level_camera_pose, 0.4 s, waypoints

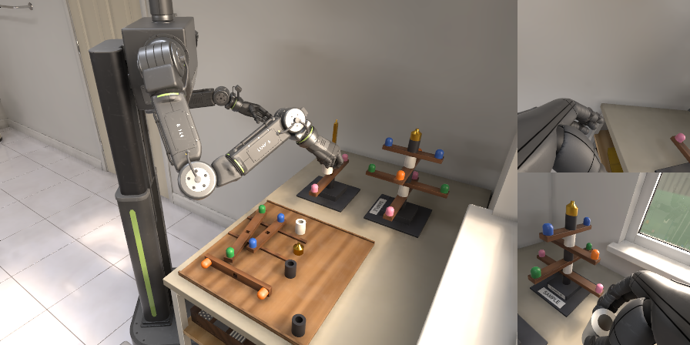R 206 501 951, 19 89 41, 91 0 -42, 22, tips 13 19 104, 20 51 105, 6 55 106, -9 35 47, -18 35 43. L 22 542 1415, 65 51 -57, -58 -15 -80, 81, tips 13 10 103, 18 -89 104, 3 -90 105, -11 -90 102, -24 -88 86. Base. Camera 742, 0 49 87, 100 1 0
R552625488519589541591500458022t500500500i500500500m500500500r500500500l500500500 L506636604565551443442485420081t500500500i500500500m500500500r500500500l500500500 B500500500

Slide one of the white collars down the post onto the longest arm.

R565606522495589545599500511007t500517495i499495499m499489495
